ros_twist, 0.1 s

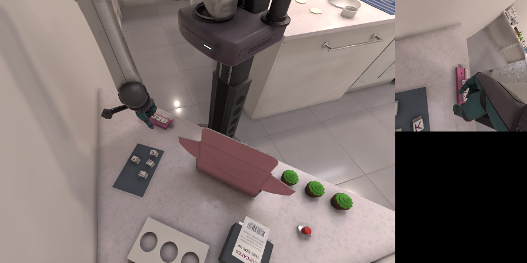R 378 3 95, -11 24 -96, -24 -95 -21, 16, tips 15 25 124, 15 69 126, 6 44 74, -10 40 65, -21 39 59. Base. Camera 513 475 693, -36 -44 -82, -78 63 1

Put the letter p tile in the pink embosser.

twist: {linear: {x: 0.060, y: 0.105, z: 0.009}, angular: {x: -0.17, y: -0.01, z: -0.68}}
gripper: {position: 0.016}
thumb: {thumb_x: 0.000, thumb_y: 0.000, thumb_z: 0.000}
index: {index_x: 0.000, index_y: 0.000, index_z: 0.000}
middle: {middle_x: 0.000, middle_y: 0.000, middle_z: 0.000}
ring: {ring_x: 0.000, ring_y: 0.000, ring_z: 0.000}
little: {little_x: 0.000, little_y: 0.000, little_z: 0.000}
cmd_vel: {linear: {x: 0.000, y: 0.000}, angular: {z: 0.00}}
